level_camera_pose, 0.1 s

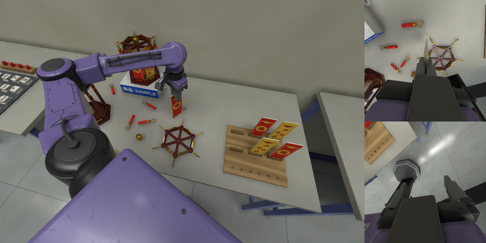R 503 358 -101, 0 100 0, 80 0 -60, 94. L -27 514 461, 0 100 1, 65 0 -76, 7. Base. Head 37 57. Camera 711, 0 84 54, 100 0 0
R626589225500600500580500440094 L493629365500600501565500424007 B500500500 E500500

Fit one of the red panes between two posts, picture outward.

L475629369500600500580500439001
